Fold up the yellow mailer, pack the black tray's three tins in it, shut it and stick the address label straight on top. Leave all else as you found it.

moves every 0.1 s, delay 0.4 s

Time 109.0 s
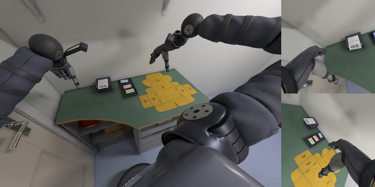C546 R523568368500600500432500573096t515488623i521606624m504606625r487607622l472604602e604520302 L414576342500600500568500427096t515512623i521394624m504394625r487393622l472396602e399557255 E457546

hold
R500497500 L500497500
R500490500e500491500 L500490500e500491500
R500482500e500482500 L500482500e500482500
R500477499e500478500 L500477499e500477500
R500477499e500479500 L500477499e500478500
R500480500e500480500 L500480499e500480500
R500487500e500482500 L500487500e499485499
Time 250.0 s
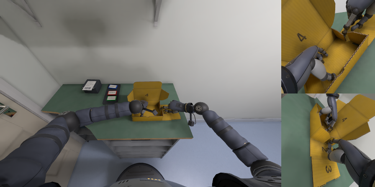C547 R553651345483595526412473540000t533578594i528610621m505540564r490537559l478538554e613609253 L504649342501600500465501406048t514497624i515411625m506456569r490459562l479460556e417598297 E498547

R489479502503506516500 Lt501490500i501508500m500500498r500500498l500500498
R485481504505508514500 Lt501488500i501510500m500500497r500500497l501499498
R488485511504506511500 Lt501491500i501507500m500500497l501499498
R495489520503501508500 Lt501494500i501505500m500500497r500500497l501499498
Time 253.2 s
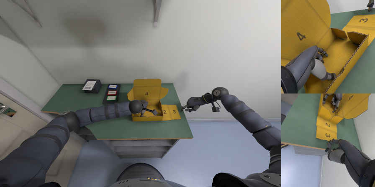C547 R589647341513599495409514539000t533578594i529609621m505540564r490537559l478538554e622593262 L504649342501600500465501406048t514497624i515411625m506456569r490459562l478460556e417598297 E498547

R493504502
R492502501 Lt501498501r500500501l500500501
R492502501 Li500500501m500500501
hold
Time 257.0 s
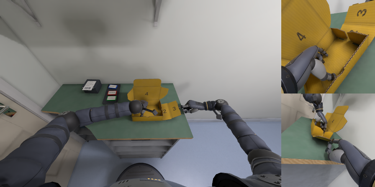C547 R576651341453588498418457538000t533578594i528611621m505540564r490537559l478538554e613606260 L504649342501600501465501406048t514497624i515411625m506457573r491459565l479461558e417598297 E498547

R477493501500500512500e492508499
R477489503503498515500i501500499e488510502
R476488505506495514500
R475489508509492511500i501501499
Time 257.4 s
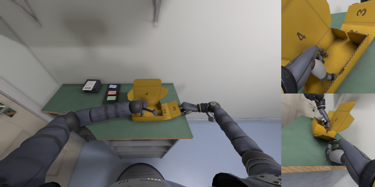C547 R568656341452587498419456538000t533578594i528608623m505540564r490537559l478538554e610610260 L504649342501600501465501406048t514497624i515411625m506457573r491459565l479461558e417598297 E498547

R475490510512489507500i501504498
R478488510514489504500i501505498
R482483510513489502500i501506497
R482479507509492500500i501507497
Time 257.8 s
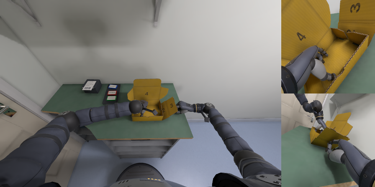C547 R557651342435576500428438531000t533578594i528605623m505540564r490537559l478538554e605614261 L504649342501600501465501406048t514497624i515411625m506457573r491459565l479461558e417598297 E498547

R481478504504497500500i501506498
R484484502i502513497
Ri502516496
Ri501509497
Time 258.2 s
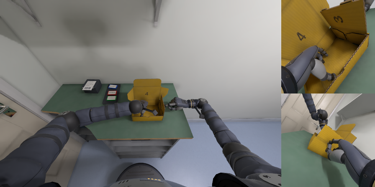C547 R548644345431572504428431507000t533578594i528604622m505540564r490537559l478538554e599615269 L504649342501600501465501406048t514497624i515411625m506457573r491459565l479461558e417598297 E498547

hold
Ri499498501
Rt500497504i498496502
R499501502500500499500t498480520i494495503m501500503r500500501
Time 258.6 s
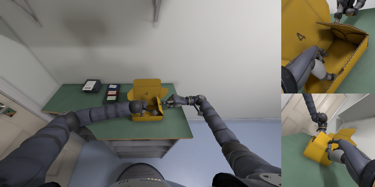C547 R543638346430572504429430504000t533578595i529611621m505540564r490537559l478538554e598615270 L504649342501600501465501406048t514497624i515411625m506457573r491459565l479461558e417598297 E498547

R499502502t492453530i490494503m501501505r500500502l500500501
Rt486429525i488493503m501501507r500501505l501500502
Rt486436510m501501506l501501504
Rt489455498m500502505
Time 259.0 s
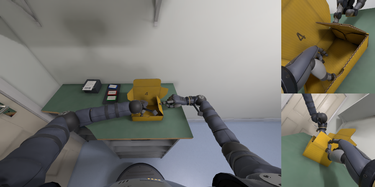C547 R543638346430571504429430504000t533576597i529613620m505540564r490537559l478538554e598615270 L504649342500600501465501406048t514497624i515411625m506457573r491459565l479461558e417598297 E498547

Rt495478496i497496501m500502504l500501503
Ri497496501m500502502r500501501
hold
Rr500501501
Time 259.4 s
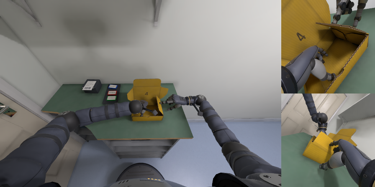C547 R543638346430572504428430504057t519503626i517608623m506541572r490538563l479538557e598615270 L504649342500600501465501406048t514497624i515411625m506457573r491459565l479461558e417598297 E498547

Ri499496501r500501501
Rr500501501
Rr500501501
hold
Ri500497501
hold
Ri501495501
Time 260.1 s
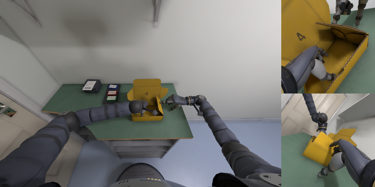C547 R543638346430572504429430504072t515488623i514606623m506544574r490540566l478539560e598615270 L504649342500600501465501406048t514497624i515411625m506457573r491459565l479461558e417598297 E498547

Ri501494502
Ri501493502
Ri501492502
Ri501492502
Ri501492502
Ri501492502
Ri501492502
hold
Ri501494502
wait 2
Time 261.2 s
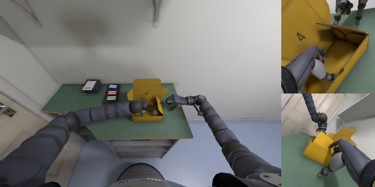C547 R543638346430571505429430504068t516488623i515598625m506544574r490540566l478539560e598615270 L504649342500600501465501406048t514497624i515411625m506457573r491459565l479461558e417598297 E498547

R497502497500500501500t499502501i501493501
R495501493500500502500t499503501i500498501
R493500491499499502500t499504501i500505499
R492499491500499502500t500506502i500499500
R492500492500499502500t500517503i501486500m500500497r500500498l501501498
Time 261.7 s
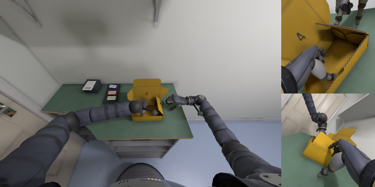C547 R543638346430571505429430504067t516488623i515596627m506544574r490540566l478539560e598615270 L504649342500600501465501406048t514497624i515411625m506457573r491459565l479461558e417598297 E498547

R492500494500499503500t501521503i502479501r500500497
R493502496t501529501i503471498m500500497r500500497l501500497
R493503498500500501500t501524499i503475497m500500497r500500497l501500498
R493504500500500501500t501522495i503478494m500500497r500500497l500500498
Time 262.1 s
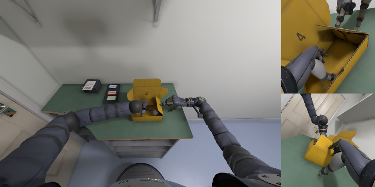C547 R541637342427569505431427504062t515493624i514595627m506544574r490540566l478539560e598617266 L504649342500600501465501406048t514497624i515411625m506457573r491459565l479461558e417598297 E498547

R494505501t499484497i499518498m500500502r500500502l500500502
R494505501499499500500t499475499i499528499m500500505r500499503l500499503
R493504501t499493500i498513501
R492503502t500499499i499506499r500500502l500500502
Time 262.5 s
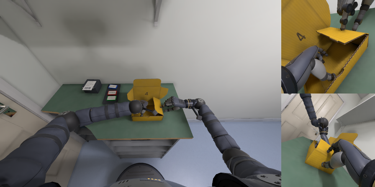C547 R538636340425566505434425503020t516523627i516571626m506544570r490540562l479540556e597618264 L504649342500600501465501406048t514497624i515411625m506457573r491459565l479461558e417598297 E498547

R492502502500500498500t500498499i499503499
R493501502499500496500t500494500i500504500e504497500
R494501502499500494500t500499500i501496500e506495500
R494501502500500491500t500509500i501489501l500500499e507494501
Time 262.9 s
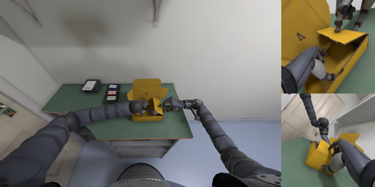C547 R536637340424565504435424503041t515511625i515589625m506544573r490539564l479539559e596619264 L504649342500600501465501406048t514497624i515411625m506457573r491459565l479461558e417598297 E498547

R494501502499500488500t501520498i502479500m500500497r500500498l500500497
R495502501499500484500t502528494i503471497r500500497l501500497
R495502501499500482500t502526494i503474496m500500497r500500497
R495500502499500481500t502522495i501485497m500500497r500500497l501501498
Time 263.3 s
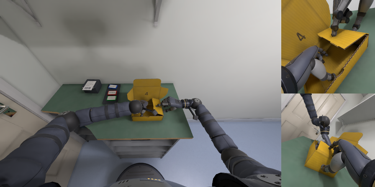C547 R533637340427568504432427504041t515510624i514590625m506544574r490540566l479539560e597618264 L504649342500600501465501406048t514497624i515411625m506457573r491459565l479461558e417598297 E498547

R494500502499500481500t502514497i500496499l500500498
R493500502499500482500t501503499i500502500m500500501r500500501l500499500
R495502502499500483500t500501500i500501501l500499501
R497504502499500485500
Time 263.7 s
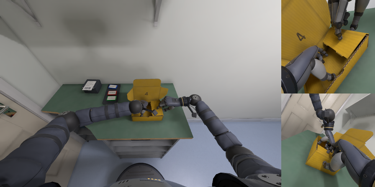C547 R532638340444583503417444504017t515523623i517566624m506544571r490540563l479539557e601615266 L504649342500600501465501406048t514498624i514411625m506457573r491459565l479461558e417598297 E498547

R499505502499500488500t501504500i499501501m500500504r500501503l500500503
R501507502499497492500t501507499i500499500m500500502r500501502l500500502
R502509503499495495500t501506499i500498500m499500500r500501500l500501501
R503512503499494497500t500504500m500500498l500501499
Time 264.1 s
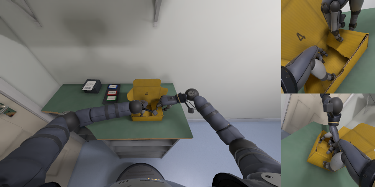C547 R531639340469595502405469505017t515523624i517566624m507544571r490540563l479539556e604609272 L504649342500600501465501406048t514497624i514411625m506457573r491459565l479461558e417598297 E498547

R503513503499495498500t500502500i500497500r500500498
R502510503m500500499
R501506502500499500500t499500500
Rt499503500i500494499l501500499
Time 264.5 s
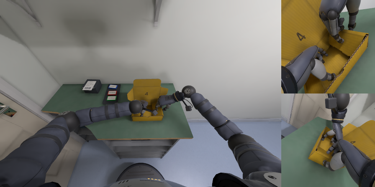C547 R532640340481598501402481501014t515526623i516566624m506544573r490541565l479539558e603607276 L504649342500600501465501406048t514497624i515411625m506457573r491459565l479461558e417598297 E498547

Rm500500499
hold
Rt500506499i501493499
Rt500507498i501492498r499500499
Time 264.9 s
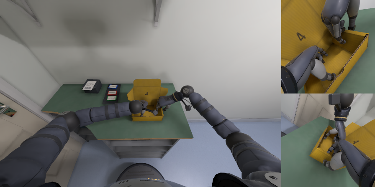C547 R532643340483598500402483497012t515528624i516566624m506544571r491541563l478540557e602607277 L504649342501600501465501406048t514497624i515411625m506457573r491459565l479461558e417598297 E498547

Rt500508498i501491498
Rt500509498i501491498l500500499
Rt500510498i501490497r500501499
Rt500512497i501490497m500500499
